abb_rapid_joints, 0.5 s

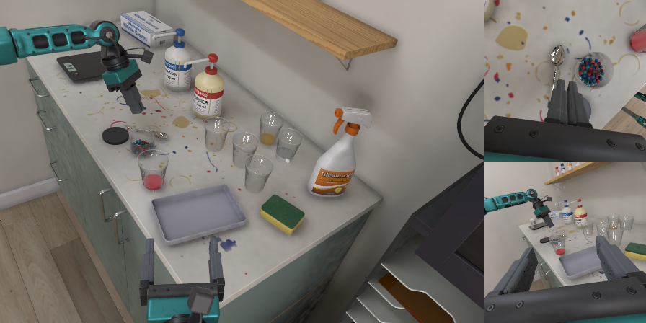R joints 106 80 -122 134 -121 -15 21, 406 -122 195, 50 86 0, 86 -50 0, 88. L joints 98 55 -98 59 -67 77 -53, 580 399 95, 23 -33 -92, -82 -58 0, 5. Torso joints 189. Camera 208 -405 689, 54 53 -65, 78 -61 16
T_ROB_R: MoveAbsJ [105.7,80.2,-121.6,134.2,-121.4,-14.6,21.4], vmax, fine, tool0;
T_ROB_R: g_MoveTo 88.1;
T_ROB_L: MoveAbsJ [97.5,55.4,-97.6,58.9,-66.6,76.6,-53.5], vmax, fine, tool0;
T_ROB_L: g_MoveTo 4.7;
Set_torso [188.5];

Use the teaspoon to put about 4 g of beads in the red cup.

T_ROB_R: MoveAbsJ [105.8,80.2,-121.6,134.1,-121.5,-14.6,21.4], vmax, fine, tool0;
T_ROB_L: MoveAbsJ [82.3,55.9,-89.4,49.2,-51.6,66.9,-72.3], vmax, fine, tool0;
T_ROB_L: g_MoveTo 18.7;
